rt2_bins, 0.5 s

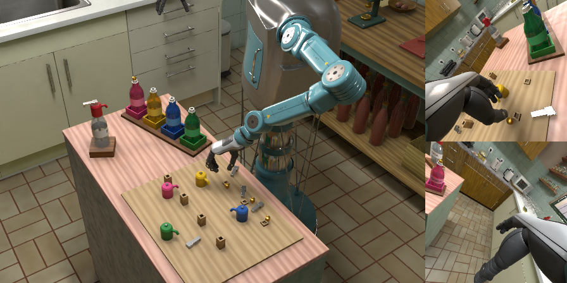R 357 -426 1125, 0 0 -100, 100 0 0, 96, tips 15 -12 123, 21 106 124, 4 106 125. L 324 406 965, 0 0 -100, -98 21 0, 26, tips 16 -26 124, 24 -67 125, 6 -67 125. Base. Camera 609 1622 2098, -16 -76 -63, -98 20 0

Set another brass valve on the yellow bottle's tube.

0 128 128 128 128 128 128 0 128 128 128 128 128 128 128 128 128 121 141 112 127 127 133 187 128 128 128 128 128 128 128 128 128 128 128 128
